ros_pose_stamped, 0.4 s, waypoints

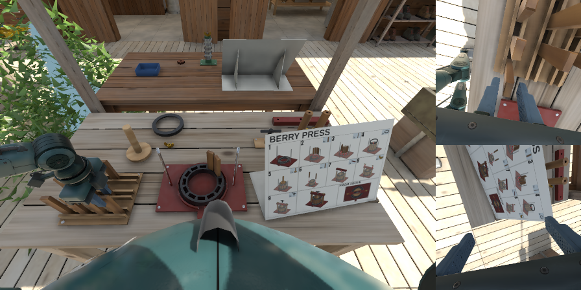R 337 -459 393, 35 1 -94, 93 7 35, 110. L 340 333 136, 0 0 -100, 100 1 0, 28. Base. Head 0 49. Camera 108 0 629, 66 0 -75, 0 -100 0
right_pose: {position: {x: 0.3374, y: -0.4587, z: 0.3929}, orientation: {x: 0.671, y: 0.720, z: 0.124, w: 0.127}}
right_gripper: {position: 0.1100}
left_pose: {position: {x: 0.3400, y: 0.3325, z: 0.1356}, orientation: {x: 0.702, y: 0.712, z: -0.002, w: 0.001}}
left_gripper: {position: 0.0278}
base: {forward: 0.0000, left: 0.0000, turn_left: 0.000}
head: {pan: 0.000, tilt: 0.848}

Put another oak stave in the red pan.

right_pose: {position: {x: 0.3374, y: -0.4588, z: 0.3928}, orientation: {x: 0.671, y: 0.720, z: 0.124, w: 0.127}}
left_pose: {position: {x: 0.3401, y: 0.3326, z: 0.1332}, orientation: {x: 0.702, y: 0.712, z: -0.002, w: 0.001}}
left_gripper: {position: 0.0000}
base: {forward: 0.0000, left: -0.0001, turn_left: 0.000}
